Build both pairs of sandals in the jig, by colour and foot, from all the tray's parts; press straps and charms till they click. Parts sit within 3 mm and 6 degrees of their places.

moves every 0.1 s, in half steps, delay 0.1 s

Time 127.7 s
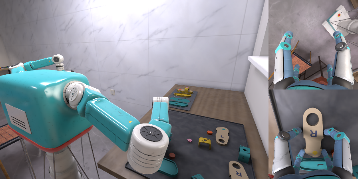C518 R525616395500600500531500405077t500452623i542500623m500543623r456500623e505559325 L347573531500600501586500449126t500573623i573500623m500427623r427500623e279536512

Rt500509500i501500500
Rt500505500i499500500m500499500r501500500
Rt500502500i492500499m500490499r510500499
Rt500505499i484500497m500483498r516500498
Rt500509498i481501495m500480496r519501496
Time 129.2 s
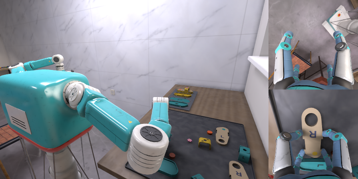C518 R525615395499600500531500405070t500457623i538500623m500541623r457500623e505559325 L347573531500600501586500449126t500573623i573500623m500427623r427500623e279536512

R499446499i483502496r517502497
R499434499i483502496r517502497
R500442500i483502496r517502497
R500456500i484502496r517502497
R500474500i484502496r517502497
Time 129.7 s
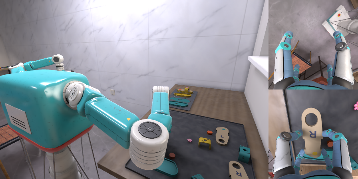C518 R525602395500600500531500405070t500457623i538500623m500541623r457500623e506556325 L347573531500600501586500449126t500573623i573500623m500427623r427500623e279536512

Ri483502496r517502497
Ri483502496r517503497
Ri483503496m499483496r517503497
Ri484503496m499483496r517503497
Ri484503496m499483496r517503497 B504500500
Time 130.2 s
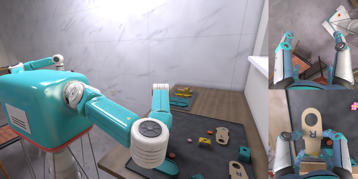C518 R525600395500600500531500405070t500457623i538500623m500541623r457500623e506555325 L347573531500600501586500449126t500573623i573500623m500427623r427500623e279536512

Ri484503496m499484497r517503497 B511500500
Ri484503496m499484497r517503497 B519500500
Ri484503496m499484497r517503497 B527500500
Ri484503496m499484497r517503497 B535500501
Ri484503496m499484497r517503497 B542500501
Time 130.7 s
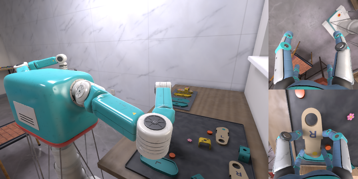C518 R531600405500600500531500405070t500457623i538500623m500541623r457500623e512555336 L353573541500600501586500449126t500573623i573500623m500427623r427500623e285536523

Ri484503496m499484497r517503497 B548500501
Ri484503496m499484497r517503497 B555500501
Ri484503496m499484497r517503497 B560500501
Rt500508499i484503496m499484497r517503497 B564500501
Ri484503496m499484497r517503497 B567500502
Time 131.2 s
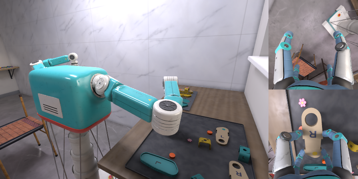C518 R546600431500600500531500405070t500457623i538500623m500541623r457500623e527555362 L368573567500600501586500449126t500573623i573500623m500427623r427500623e300536549

Ri484503496m499484497r517503497 B570500502
Ri484503496m499483497r517503497 B571501502
Ri484503496m499483497r517503497 B571501502
Ri484504496m499483497r517504497 B571501500
Ri484504496m499483497r517504497 B570500498
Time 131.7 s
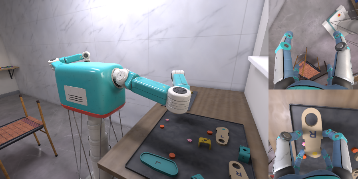C518 R564600462500600500532500405070t500457623i538500623m500541623r457500623e543555389 L385573597500600501587500450126t500573623i573500623m500427623r427500623e315536574

Ri484504496m499483497r517504497 B567500498
Ri484504496m499483496r517504497 B563500498
Ri484504496m499483496r517504497 B559500499
Ri484504496m499483496r517504497 B554500499
Ri484504496m499484497r517504497 B549500499
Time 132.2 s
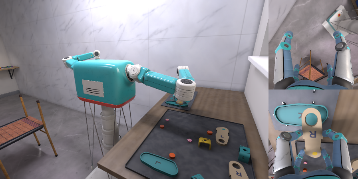C518 R582600494500600500532500405070t500457623i538500623m500541623r457500623e563555425 L403573629500600501587500450126t500573623i573500623m500427623r427500623e335536610

Ri484504496m499484497r517504497 B543500499
Ri484504496m499484497r517504497 B535500499
Ri484504496m499484497r517504497 B527500499
Ri484504496m499484497r517504497 B519500499
Ri484504496m499484497r517504497 B512500499
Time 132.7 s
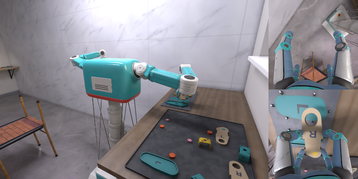C518 R591600509500600500532500405070t500457623i538500623m500541623r457500623e572555440 L412573644500600501587500450126t500573623i573500623m500427623r427500623e343536625

Rt500507499i484504496m499484497r517504497
Ri484504496m499484497r517504497
Ri484504496m499484497r517504497
Ri484504496m499483497r517504497
Ri484504496m499483497r517504497
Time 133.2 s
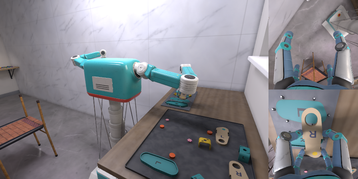C518 R591600510500600500532500405070t500457623i538500623m500541623r457500623e573555441 L412573645500600501587500450126t500573623i573500623m500427623r427500623e344536626

Ri484504496m499483497r517504497
Ri484504496m499483496r517504497
Ri484504496m499483496r517504497
Ri484504496m499483496r517504497
Ri485504496m498484497r517505497
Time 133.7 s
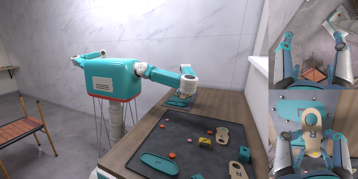C518 R591600510500600500532500405070t500457623i538500623m500541623r457500623e572555441 L412573645500600501587500450126t500573623i573500623m500427623r427500623e344536626

R500498503500496500500i485505496m498484497r517505497
R503498508500488500500i485505496m498484497r517505497
R510498522500474500500i485505497m498484497r517505497
R517498539500454500500i485505497m498484497r517505497
R522496554500436500500i485505497m498484497r517505497
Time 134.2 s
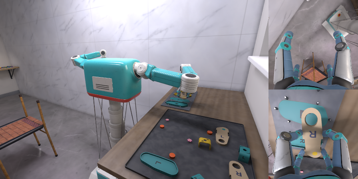C518 R593600515499600500550500413070t500457623i538500623m500541623r457500623e576552445 L412573645500600501587500450126t500573623i573500623m500427623r427500623e344536626

R527496566500422500500i485505497m498484497r517505497
R528498571500416500500i485505497m498484497r517505497
R528498565501420499500i485505497m498484497r517505497
R525498559501426499500i485505497m498484497r517505497e532486555
R524506561500424500500i485505497m498484497r517505497e531532559 Le500500500
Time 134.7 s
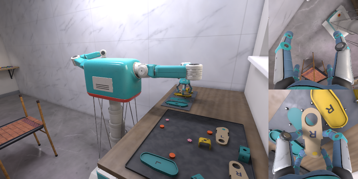C518 R600600533500600500595500468070t500457623i539500623m500541623r457500623e587541462 L412573645500600501587500450126t500573623i573500623m500427623r427500623e344536626

R527518566500420500500i485505497m498484497r517505497
R524530561500428500500i485505497m498484497r517505497
R517538544500446500500i485505497m498484497r517505497
R509530526501466499500i485505497m498484497r517505497
R505518512501484499500i485505497m498484497r517505497
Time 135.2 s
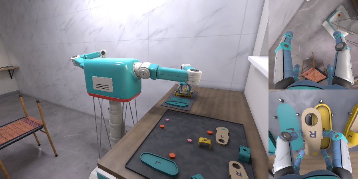C518 R604608546500600499598500521070t500457623i539500623m500541623r457500623e592554474 L412573645500600501587500450126t500573623i573500623m500427623r427500623e344536626

Ri485505497m498484497r517505497
R499500501i485505497m498484497r517505497 L499498499
Rt500506500i485505497m498484497r517505497
Ri485505497m498484497r517505497
Rt500506499i485505497m498484497r517505497
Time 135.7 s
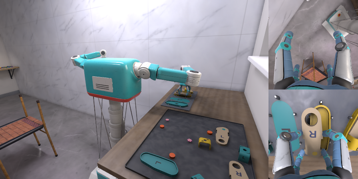C518 R605609547500600500597500525071t500457623i539500623m500541623r457500623e592556476 L412573645500600501587500450126t500573623i573500623m500427623r427500623e344536626

Ri485505497m498484497r517505497
R500496497500498500500i485505497m498484497r517505497
Ri485505497m498484497r517505497
Ri485505497m498484497r517506497
R500498500i485505497m498484497r517506497
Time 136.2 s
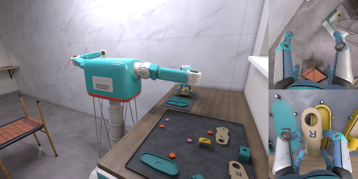C518 R605609547500600500597500526071t500457623i539500623m500541623r457500623e592556476 L412573645500600501587500450126t500573623i573500623m500427623r427500623e344536626

R503498508i485505497m498484497r517506497
R508500518i485505497m498484497r517506497
R510500522i485505497m498484497r517506497
R510500519i485505497m498484497r517506497
R505502512i485505497m498484497r517506497
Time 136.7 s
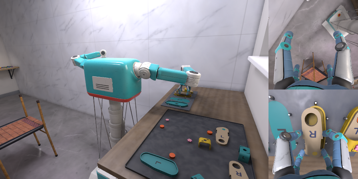C518 R607610551500600500597500526071t500457623i538500623m500541623r457500623e593558480 L412573645500600501587500450126t500573623i573500623m500427623r427500623e344536626

R502504504i485505497m498484497r517506497
R501504501i485505497m498484497r517506497
R500506500i485505497m498484497r517506497
R499506499i485505497m498484497r517506497
R500506497i485505497m498484497r517506497
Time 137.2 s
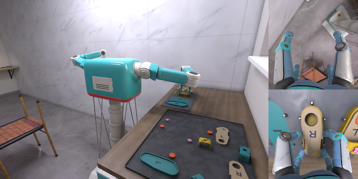C518 R607612552500600500597500526071t500457623i538500623m500541623r457500623e593560481 L412573645500600501587500450126t500573623i573500623m500427623r427500623e344536626

Ri485505497m498484497r517506497
Ri485505497m498483497r517506497
Ri485505497m498483497r517506497
Ri485505497m498483497r517506497
R500500500500500500500i485505497m498483497r517506497
Ri485505497m498483497r517506497
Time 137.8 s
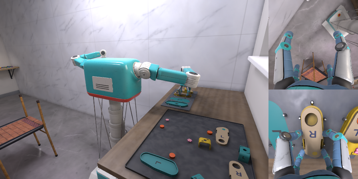C518 R607612552500600500597500526071t500457623i538500623m500541623r457500623e593560481 L412573645500600501587500450126t500573623i573500623m500427623r427500623e344536626

Ri486505497m498483496r517506497
Ri486505497m498483496r517506497
Rt500505500i488503498m498486498r514503498
Rt500502500i495502500m499494500r506502500
R499498499t500499500i501500500m500501500r499500500
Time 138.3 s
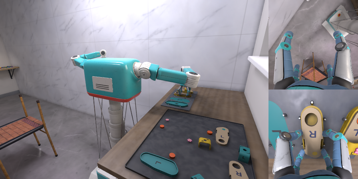C518 R607612552500600500597500526071t500457623i538500623m500541623r456500623e593560481 L412573645500600501587500450126t500573623i573500623m500427623r427500623e344536626

Rt500498500i502500500m500502500r498500500
Rt500497500i503500500m500503500r497500500
R500482497t500496500i504500500m500503500r496500500
R499464492t500489500i515500500m500512500r490500500
R500448470t500483500i522500500m500519500r483500500
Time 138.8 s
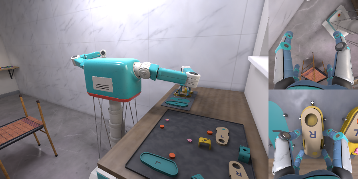C518 R607610552500600500597500526079t500453623i542500623m500545623r452500623e593558480 L412573645500600501587500450126t500573623i573500623m500427623r427500623e344536626

R498442445t500477500i526500500m500524500r477500500
R497458436t500485500i521500499m500520499e486432440
R495480442t500492500i512500499m500512499e484432446
R495494448t500496500e480438453
R495496448e478440459
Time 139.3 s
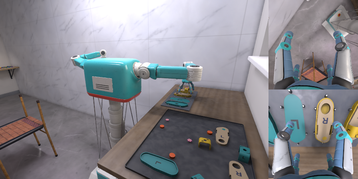C518 R607601538500600500597500526126t500429623i572500623m500572623r428500623e590541466 L412573645500600501587500450126t500573623i573500623m500427623r427500623e344536626

R495496448e476454460
R494498447500498500500e475482456
R492500445e474526451
R492500440e470554444
R492498437e464556444
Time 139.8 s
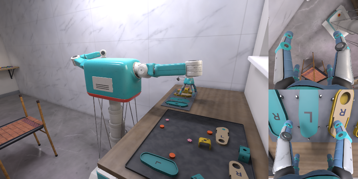C518 R606601524500600500596500527126t500427623i573500623m500573623r428500623e583541453 L412573645500600501587500450126t500573623i573500623m500427623r427500623e344536626

R490496433
R484496409
R475500377
R469498360
R465496362
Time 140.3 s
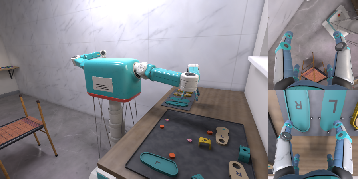C518 R602601498500600501596500526126t500427623i573500623m500573623r428500623e564555433 L412573645500600501587500450126t500573623i573500623m500427623r427500623e344536626

R461498366
R458500367e382520446
R454498368e383510458
R449498370e382502468
R445498372499498501500e386518482
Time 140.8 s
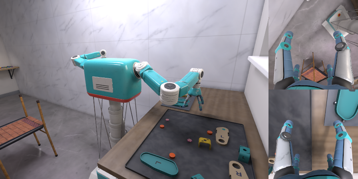C518 R593600465501600501596499526126t500427623i573500623m500573623r428500623e538560419 L412573645500600501587500450126t500573623i573500623m500427623r427500623e344536626

R441498373e389524493
R437500375e395506498
R433498377e401500503
R427498380e412512513 L500498500
R425498383e425522519
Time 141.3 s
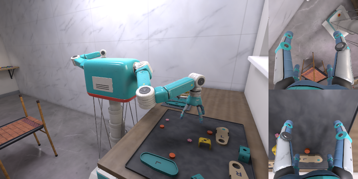C518 R578600430500600501596500527126t500427623i573500623m500573623r428500623e509562416 L412573645500600501587500450126t500573623i573500623m500427623r427500623e344536626

R423498384e436522521
R418500387e445516520
R412500391e453514520
R411498392e464510516
R407498397e470504513
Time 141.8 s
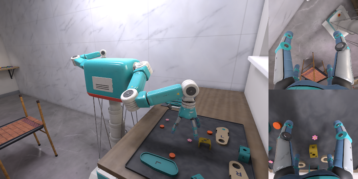C518 R554601396500600501596499527126t500427623i573500623m500573623r428500623e490567422 L412573645500600501587500450126t500573623i573500623m500427623r427500623e344536626

R405498400e478502510
R402498405e486502507
R405500414e493498502
R422506431e497498500
R442512451
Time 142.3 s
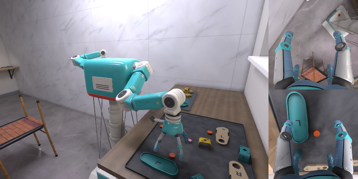C518 R532601372501600501596499527126t500427623i573500623m500573623r428500623e486567423 L412573645500600501587500450126t500573623i573500623m500427623r427500623e344536626

R469512472
R485508487
hold
R500500500
hold
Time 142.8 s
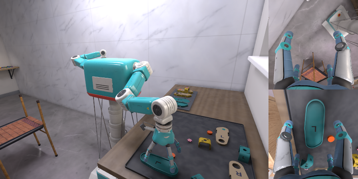C518 R523604364501600501596499527126t500427623i573500623m500573623r428500623e486566423 L412573645500600501587500450126t500573623i573500623m500427623r427500623e344536626

hold
hold
hold
hold
R501498501
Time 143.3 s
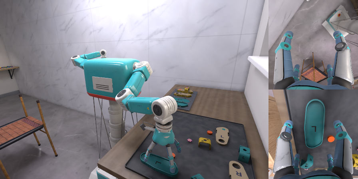C518 R524604364500600500596500527126t500427623i573500623m500573623r428500623e486566423 L412573645500600501587500450126t500573623i573500623m500427623r427500623e344536626

hold
R501498501
hold
hold
R496520504t500505500i495500500m500495500r504500500
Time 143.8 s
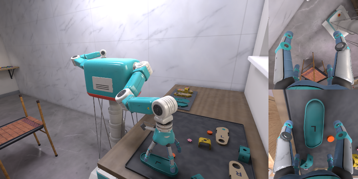C518 R524604364500600500596500527126t500427623i573500623m500573623r428500623e486567423 L412573645500600501587500450126t500573623i573500623m500427623r427500623e344536626

R491540508t500513500i487500500m500487500r512500500
R491550508e497534516
R495546503t500510500i489500500m500489500r510500500
R499536501499502501500t500506500i488500500m500489500r510500500
R500520500t500505500i488500500m500488500r510500500
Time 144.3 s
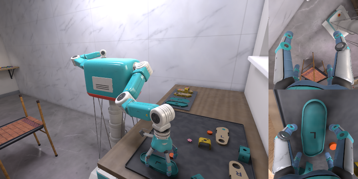C518 R522614366500600501596499527107t500440624i560500623m500560623r440500624e485572426 L412573645500600501587500450126t500573623i573500623m500427623r427500623e344536626

R500508500500500500500t500505499i488500500m500488500r510500499
Rt500506499i501500500m500501500r498500499
Rt500503500i499500500m500499500r501500500
Rt500500501i492500500m500491500r509500501
Rt500504501i483500499m500482500r517500501
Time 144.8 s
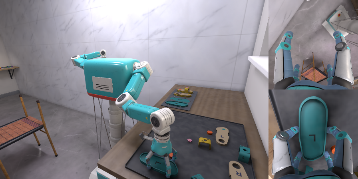C518 R522616366500600500596500527095t500446623i552500623m500555623r443500623e485574426 L412573645500600501587500450126t500573623i573500623m500427623r427500623e344536626

Rt500509501i479500498m500478499r522500500
Ri482500498
hold
Rr520500499
hold
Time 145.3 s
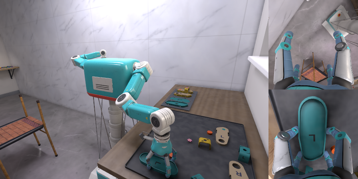C518 R522616366500600500596500527092t500446624i549500623m500552623r445500623e485574426 L412573645500600501587500450126t500573623i573500623m500427623r427500623e344536626

hold
R504476501
R510450504
R529428515
R552424532
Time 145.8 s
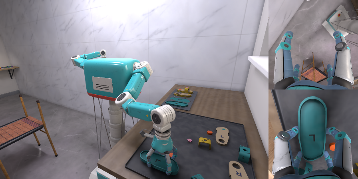C518 R524610366500600500596500526092t500446624i549500623m500552623r445500623e485570425 L412573645500600501587500450126t500573623i573500623m500427623r427500623e344536626

R577444549
R596474564m499481499e538520493
R604492576500502500500m499481499
R604496581m499481499e544524496
R599498587m498481499e536510492
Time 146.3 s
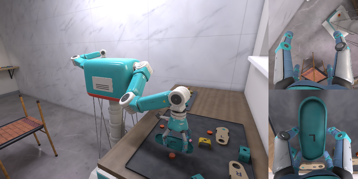C518 R546600383500600499597500526092t500446624i549500623m500552623r445500623e494574423 L412573645500600501587500450126t500573623i573500623m500427623r427500623e344536626

R596498593501500499500m498481499e538504491
R591498599m498481499e542504492
R586498602m498481499e548502491
R580498606503502500500m498481499e553502491
R576498610m498481499e560502492
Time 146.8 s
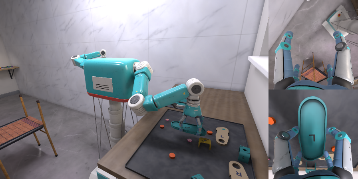C518 R570600410500600499597500526092t500446624i549500623m500552623r445500623e506575421 L412573645500600501587500450126t500573623i573500623m500427623r427500623e344536626

R571496613m498481499e560488489
R567496615m498481499e561470485
R558498618500502500500m498481499e570472490
R553498621m497481499e576476495
R549498623501502499500m497481499e587478505
